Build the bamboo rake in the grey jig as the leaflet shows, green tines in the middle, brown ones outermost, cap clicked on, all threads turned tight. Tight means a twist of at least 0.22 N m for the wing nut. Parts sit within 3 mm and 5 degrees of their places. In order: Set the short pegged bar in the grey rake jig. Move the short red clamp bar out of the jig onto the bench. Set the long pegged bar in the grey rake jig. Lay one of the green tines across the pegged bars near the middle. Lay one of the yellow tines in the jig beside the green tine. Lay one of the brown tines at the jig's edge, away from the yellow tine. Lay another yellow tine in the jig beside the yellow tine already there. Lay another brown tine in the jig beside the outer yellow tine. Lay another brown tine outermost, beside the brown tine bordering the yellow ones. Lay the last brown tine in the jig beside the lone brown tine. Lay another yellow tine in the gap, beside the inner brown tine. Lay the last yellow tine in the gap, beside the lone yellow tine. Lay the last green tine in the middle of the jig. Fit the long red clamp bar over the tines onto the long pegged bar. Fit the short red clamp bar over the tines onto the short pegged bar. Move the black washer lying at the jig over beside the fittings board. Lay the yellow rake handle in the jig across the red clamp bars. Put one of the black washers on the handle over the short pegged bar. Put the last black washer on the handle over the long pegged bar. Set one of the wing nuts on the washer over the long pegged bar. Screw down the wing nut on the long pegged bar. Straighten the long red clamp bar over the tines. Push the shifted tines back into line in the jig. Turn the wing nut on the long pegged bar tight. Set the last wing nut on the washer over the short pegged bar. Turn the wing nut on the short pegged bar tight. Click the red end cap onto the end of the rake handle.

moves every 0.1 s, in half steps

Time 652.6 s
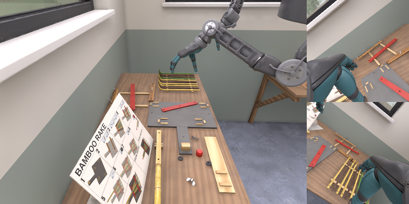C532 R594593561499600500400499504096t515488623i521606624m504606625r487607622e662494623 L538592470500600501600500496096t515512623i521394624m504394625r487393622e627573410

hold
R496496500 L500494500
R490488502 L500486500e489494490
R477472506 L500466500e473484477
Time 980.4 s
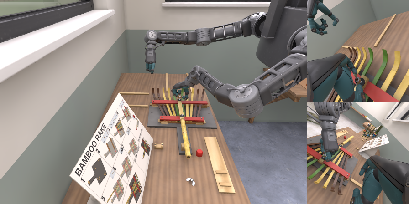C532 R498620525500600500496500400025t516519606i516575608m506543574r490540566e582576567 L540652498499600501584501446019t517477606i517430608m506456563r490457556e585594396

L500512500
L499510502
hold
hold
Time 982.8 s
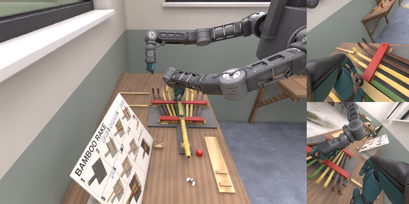C532 R498620525500600500496500400025t516519606i516575608m506543574r490540566e582576567 L540653499500600502447501415035t516487612i515418615m506456565r490458558e577585411

Lt501515515i499484514m500502508r500501505
Lt501510509m500500506r500501505
Lm500500504r500501504
Lr500501504
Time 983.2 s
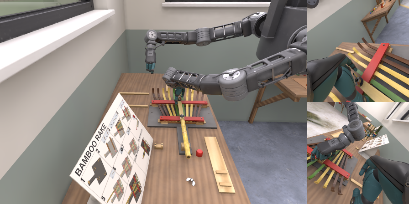C532 R498620525500600500496500400025t516519606i516575608m506543574r490540566e582576567 L540653499500600501447501415053t517499624i515407625m506457573r490459564e577585411

hold
Lt498500500
hold
Lt499500500
Lm500500501
L498498499
L498492499
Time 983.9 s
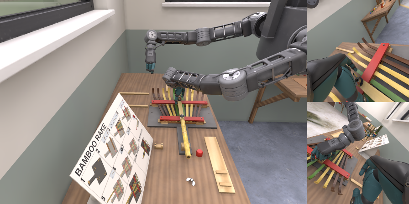C532 R498620525500600500496500400025t516519606i516575608m506543574r490540566e582576567 L540653499500600501447501415053t515499624i515407625m506457574r490459566e577585411

L500484500
L500476500e492484494
L500470500
L499464497503486499500
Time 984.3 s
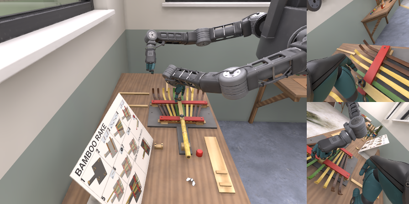C532 R498621525500600500496500400025t516519606i516575608m506543574r490540566e582576567 L540649499500600501447501415053t515499624i515407625m506457575r490459566e576582409

L504464493504466497500
L506472488506444496500
L508484484511426497500e522492408
L510494480513422497500e527488408
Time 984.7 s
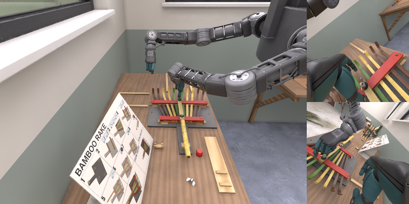C532 R498620525500600500496500400025t516519606i516575608m506543574r490540566e582576567 L540643497501600506480506402053t515499624i515407625m506457575r490459566e578580395

L513500480514424498500e531492417
L514502482515430501500e537512431
L514506487513434502500e540530448
L512506490511438501500e542546465
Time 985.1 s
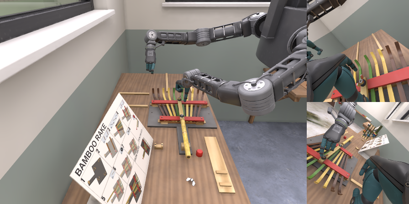C532 R498621525500600500496500400025t516519606i516575608m506543574r490540566e582576567 L543643493495599515529515406053t515499624i515407625m506457575r490459566e585582381

L506506492510444503500
L505508491507450504500
L501506494503466504500
L499502497
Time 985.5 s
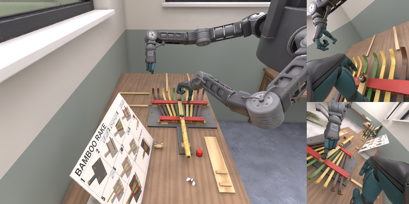C532 R498620525500600500496500400025t516519606i516575608m506543574r490540566e582576567 L544645492489598517559520422053t515499624i515407625m506457575r490459566e593593378

hold
L498500499500500500500
hold
L500510500
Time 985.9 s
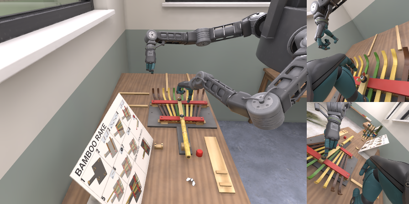C532 R498620525500600500496500400025t516519606i516575608m506543574r490540566e582576567 L544644492488598517560521422053t515499624i515407625m506457575r490459566e593593378

L498520499
L498526499
L500526500502500501500
L503522504
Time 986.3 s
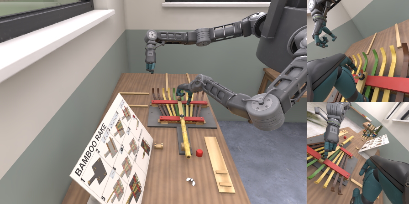C532 R498620525500600500496500400025t516519606i516575608m506543574r490540566e582576567 L543649491488598517560521422053t515499624i515407625m506457575r490459566e594595379

L504516506
L508506511
L514502512
L524500506
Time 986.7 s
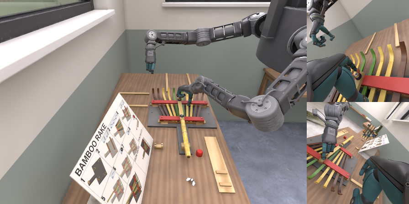C532 R498620525500600500496500400025t516519606i516575608m506543574r490540566e582576567 L545651493487598517560522423053t515499624i515407625m506457575r490459566e595597380

L532500498
L531500484
L526500475
L515502467
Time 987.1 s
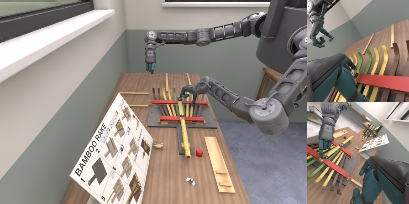C532 R498620525500600500496500400025t516519606i516575608m506543574r490540566e582576567 L551651491487598518560522423054t515499624i515404625m506457575r490459566e598598377

L501502462i501504501e508480471
L487502464i500506501
L472502470
L463502481i498507501
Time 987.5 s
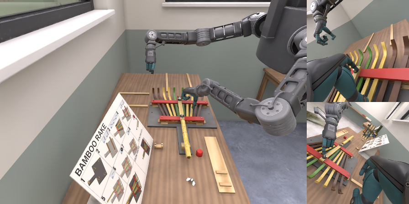C532 R498620525500600500496500400025t516519606i516575608m506543574r490540566e582576567 L550651485488598518559522422054t515499624i518405625m506457575r490459566e599594372

L456500493i497505501
L457500510
L467500526i497498500
L485500535i498496499
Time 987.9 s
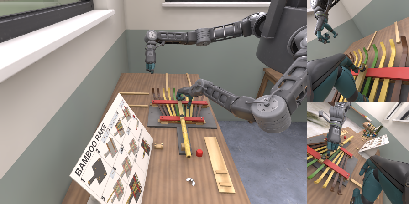C532 R498620524500600500496500400025t516519606i516575608m506543574r490540566e582576567 L542651486488598518559521422049t515499624i515414627m506457575r490459566e595594376

L499500538i498494499
L514498534i499493499
L524500528i500493499
L534498517i501493499
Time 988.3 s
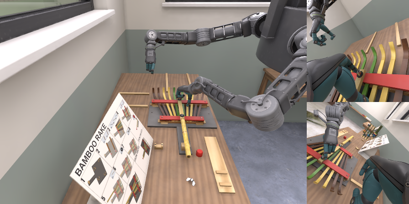C532 R498620524500600500496500400025t516519606i516575608m506543574r490540566e582576567 L544652492488598517560521423052t515499624i512409626m506457575r490459566e594596380

L539498507i503494499
L538498492
L533500479i504500500
L521502468i504503501
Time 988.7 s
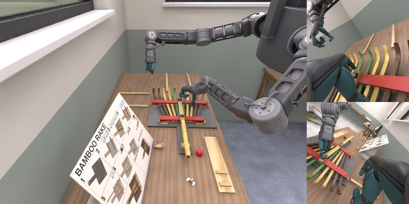C532 R498620525500600500496500400025t516519606i516575608m506543574r490540566e582576567 L550651491487598517560522423056t515499624i514400624m506457575r490459566e598598377

L507502461i502506501
L490502463i501508502
L476502468i500509502e496476482
L465504480i499509502
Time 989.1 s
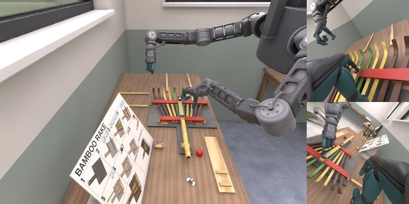C532 R498620525500600500496500400025t516519606i516575608m506543574r490540566e582576567 L550651486488598518559522422055t515499624i519403625m506457575r490459566e599595372

L458504490i499508501
L459506501i497506500
L461510511i495502500
R496498500 L470512523i493498500
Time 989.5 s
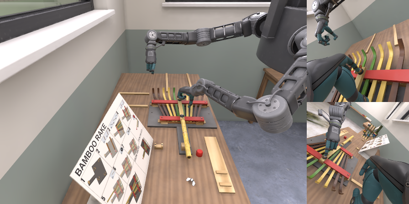C532 R499621525500600500496500400025t516519606i516575608m506543574r490540566e582576567 L544650488487597520558523422049t515499624i521414626m506457575r490459566e596593375

L484512528i493495500
L499514524i493488499
L512516524i493481499
L524516519i494476498
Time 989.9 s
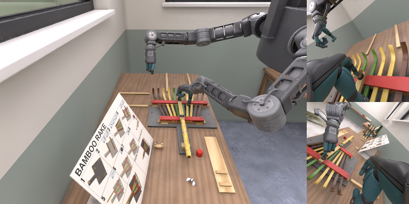C532 R498621524500600500496500400025t516519606i516575608m506543574r490540566e582576567 L544649492486597519559523423044t515499624i514424626m506457575r490459566e595596379

L533516510i496474497
L538516497i497475496
L531506484i502496499
L515500465i504506502
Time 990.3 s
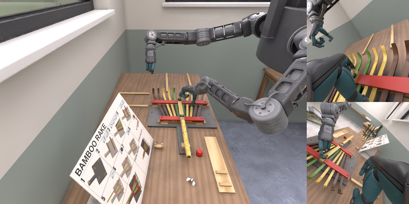C532 R498620525500600500496500400025t516519606i516575608m506543574r490540566e582576567 L551652492487598518559522423058t515499624i511396623m506457575r490459566e598598377

L503500459i504511503
L490502463i502511502
L476502468i501511502
L466502478i500510501e488478494
